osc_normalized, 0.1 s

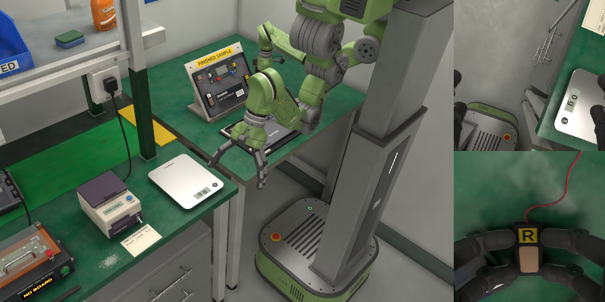R 530 -141 764, 0 0 -100, -78 62 0, 20, tips 18 -19 130, 18 17 130, -18 18 130, -18 -18 130. L 58 508 967, -3 38 -93, 93 34 11, 126, tips 18 74 147, 18 -74 147, -18 -74 147, -18 74 147. Base. Camera -489 1109 1746, 53 -54 -65, -69 -72 3

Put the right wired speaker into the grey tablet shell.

[-0.001, 0.000, 0.036, 0.000, 0.000, 0.000, 0.91, 0.000, 0.009, -0.002, 0.000, 0.000, 0.000, 0.000, 0.000, 0.000, 0.000, 0.008, -0.008, 0.000, 0.000, 0.000, 0.000, 0.000, 0.000, -1.00, 0.000, 0.000, 0.000, 0.000, 0.000, 0.000, 0.000, 0.000, 0.000, 0.000, 0.000, 0.000, 0.000, 0.000, 0.000]
